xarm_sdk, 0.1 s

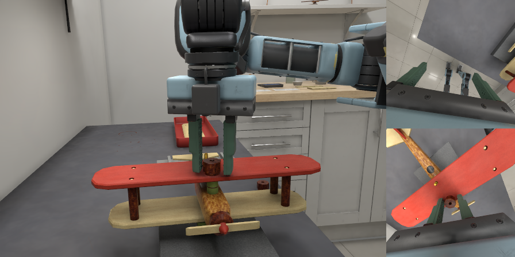R 543 -116 143, 1 -1 -100, -80 60 -1, 33. L 445 169 202, 0 0 -100, 0 -100 0, 110. Base. Camera 713 254 288, -35 -91 -22, -93 36 -3
right.set_servo_cartesian([543.5, -116.0, 143.3, -179.5, -0.1, -126.8])
right.set_gripper_position(253)
left.set_servo_cartesian([444.5, 169.2, 202.4, 179.9, 0.0, 0.1])
left.set_gripper_position(850)
base.move(0.0, 0.0, 0.0)

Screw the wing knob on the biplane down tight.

right.set_servo_cartesian([543.5, -115.9, 143.5, -179.5, -0.1, -126.9])
right.set_gripper_position(0)
